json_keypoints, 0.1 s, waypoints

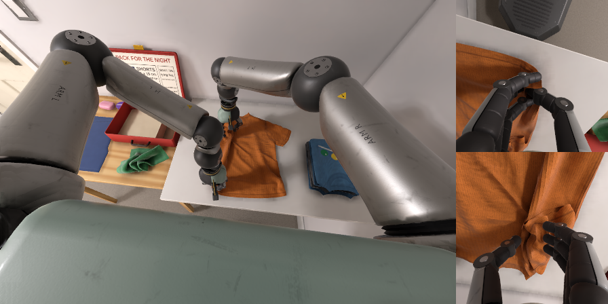R 594 62 53, -1 -2 -100, -29 96 -2, 37, tips 0 -28 145, 23 26 147, 0 26 147, -23 27 147. L 327 85 44, 0 -1 -100, -21 98 -1, 0, tips 0 -1 141, 23 5 141, 0 -15 149, -23 4 142. Base. Camera 123 9 651, 50 6 -86, 12 -99 0
{"right": {"points": [594.2, 64.4, 172.7, 601.7, 34.8, 53.3, 585.4, 88.9, 52.2], "thumb": [0.0, -27.7, 145.2], "index": [23.0, 26.5, 146.6], "middle": [0.0, 26.5, 146.6], "ring": [-23.0, 26.6, 147.0]}, "left": {"points": [326.9, 86.8, 163.8, 324.6, 95.0, 43.6, 328.8, 75.4, 43.9], "thumb": [0.0, -1.0, 140.9], "index": [23.0, 5.5, 141.1], "middle": [0.0, -15.5, 149.2], "ring": [-23.0, 4.1, 142.1]}, "base": [0.0, 0.0, 0.000]}

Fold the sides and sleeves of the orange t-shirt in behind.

{"right": {"points": [593.9, 65.9, 179.9, 602.0, 34.7, 60.9, 585.7, 88.6, 59.0], "thumb": [0.0, -27.9, 145.2], "index": [23.0, 26.6, 146.5], "middle": [0.0, 26.6, 146.6], "ring": [-23.0, 26.7, 147.0]}, "left": {"points": [326.9, 86.3, 163.8, 324.5, 94.6, 43.7, 329.0, 75.1, 43.9], "thumb": [0.0, -13.4, 133.6], "index": [23.0, 5.6, 141.0], "middle": [0.0, 7.4, 140.2], "ring": [-23.0, 4.6, 141.4]}, "base": [0.1, 0.2, 0.000]}
